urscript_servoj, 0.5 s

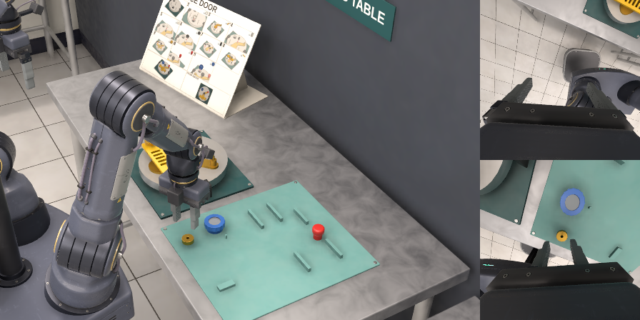R joints -36 17 -26 126 -18 44 10, 338 -167 72, 0 1 -100, 25 -97 -1, 40. L joints -30 -28 -13 107 -26 105 13, 218 312 309, 0 0 -100, 0 -100 0, 110. Torso joints 510. Base. Camera -436 -1137 1172, 56 57 -60, 72 -70 1
servoj([-0.6294, 0.2946, -0.4528, 2.1995, -0.3059, 0.7640, 0.1665]) # right
rq_move(162) # right
servoj([-0.5222, -0.4830, -0.2304, 1.8666, -0.4539, 1.8382, 0.2219]) # left
rq_move(0) # left
set_torso([0.510])
set_base([0.000, 0.000, 0.0000])

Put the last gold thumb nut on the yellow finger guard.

servoj([-0.6084, 0.3240, -0.4586, 2.2187, -0.3136, 0.7136, 0.1525]) # right
set_base([0.000, 0.000, 0.0002])
